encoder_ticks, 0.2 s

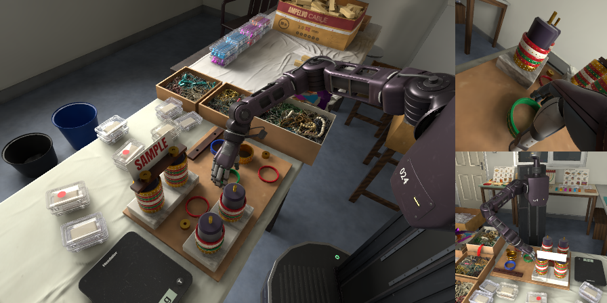R joints 60 55 -83 88 107 -46 -45, 475 -180 33, -12 8 -99, 45 89 1, 78, tips 13 -6 105, 18 85 106, 4 84 105, -11 85 102, -23 84 88. Torso joints 639. Base. Camera 497 326 693, -1 -68 -73, -99 -7 8
2734,2678,1103,3049,3266,1528,1538,78,13,-6,105,18,85,106,4,84,105,-11,85,102,-23,84,88,639,0,0,2048

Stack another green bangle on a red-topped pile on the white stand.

2735,2678,1103,3049,3266,1528,1539,67,15,3,105,18,84,106,4,76,105,-11,84,102,-24,85,88,639,0,0,2048
